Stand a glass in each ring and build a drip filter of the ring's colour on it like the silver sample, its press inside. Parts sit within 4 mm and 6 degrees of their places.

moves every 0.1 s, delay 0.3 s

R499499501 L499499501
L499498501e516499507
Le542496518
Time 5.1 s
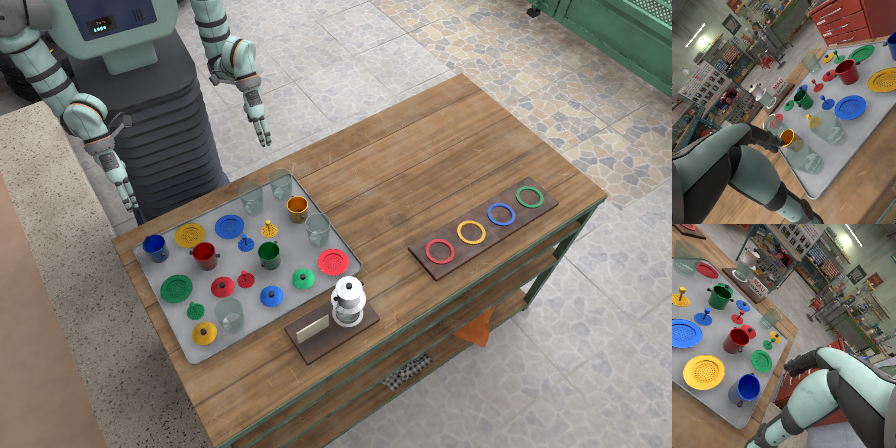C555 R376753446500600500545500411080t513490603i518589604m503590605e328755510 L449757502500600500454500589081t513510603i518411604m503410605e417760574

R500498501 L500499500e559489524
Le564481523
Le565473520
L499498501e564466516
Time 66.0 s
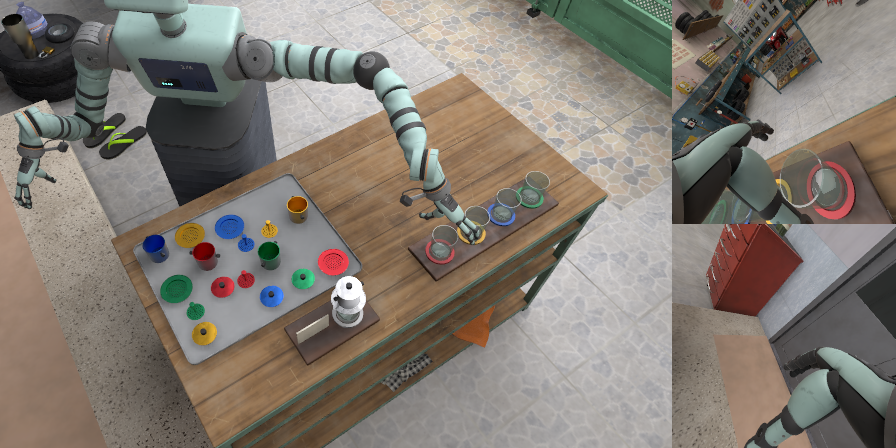C555 R294795479500600500456500410080t513490603i518589604m503590605e306801554 L570775433500600500416500555081t512531590i518390590m503390591e524717514

Lt499479508m500503504
Lt500478506m500503504
Lt501482505m500504504
Lt502487502
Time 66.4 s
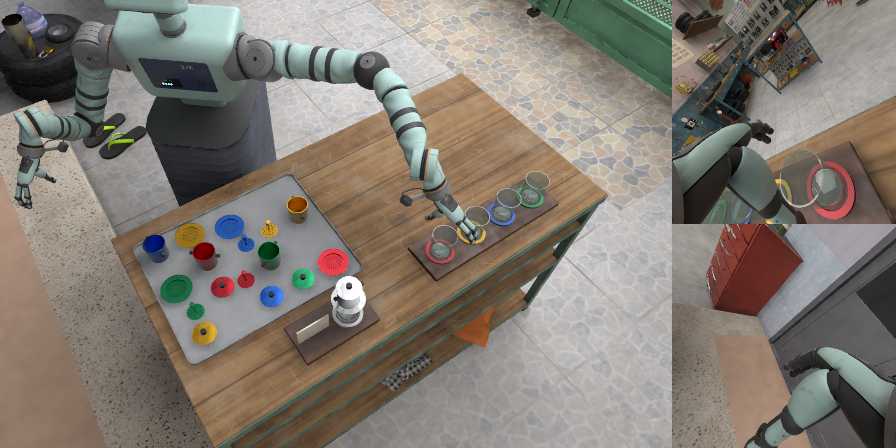C555 R294795479500600500456500410080t513490603i518589604m503590605e306801554 L570775433500600500416500555081t503516600i518390590m503394597e524717514

Lm500501502
Lt500498500m500499501
Lt499503499m500498500
Lt499505499m500497500
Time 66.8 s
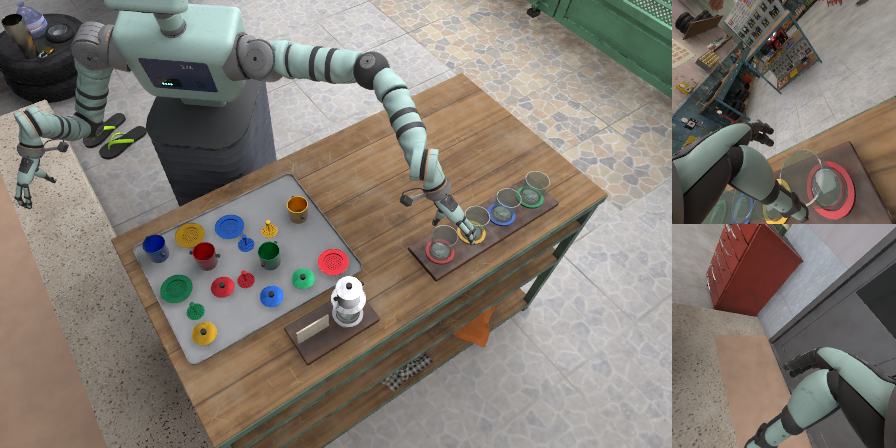C555 R294795479500600500456500410080t513490603i518589604m503590605e306801554 L570775433500600500416500555081t504494606i518390590m503397601e524717514

Lt500503500
L498497501t500503500
L497494501501500501500t500502500
L488492499501501502500
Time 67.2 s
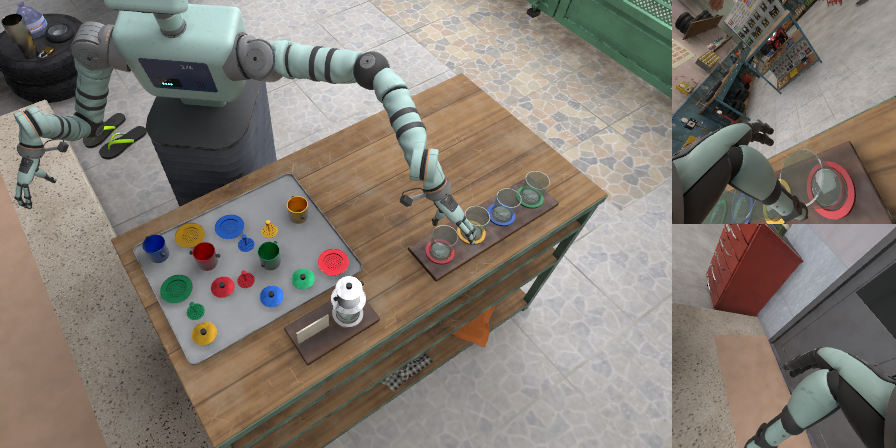C555 R294795479500600500456500410080t513490603i518589604m503590605e306801554 L570775433500600500416500555081t504496605i518390590m503394601e524717514

L473491497501503502500
L458492495501505501500t500501500
L444497493501507501500
L437500493500509501500
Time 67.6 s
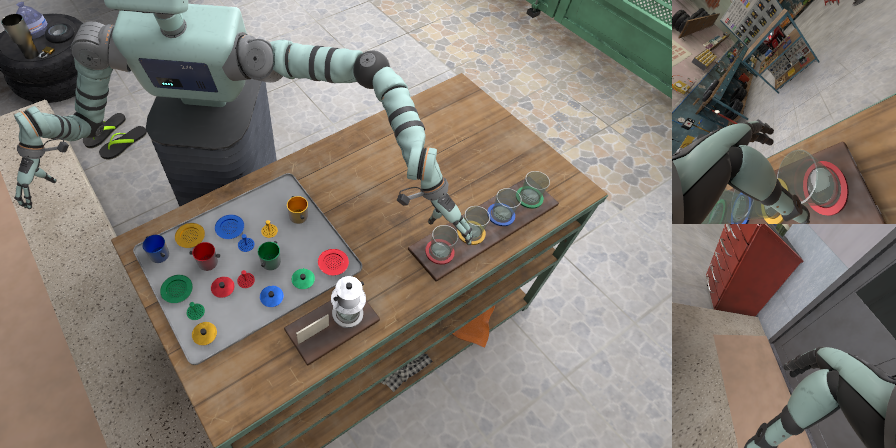C555 R294795479500600500456500410080t513490603i518589604m503590605e306801554 L567774432498600501417498556081t504498605i518390590m503394602e523716514

L434502492500509501500
L434502492500509500500
L434502491500509500500
L433502491500508501500
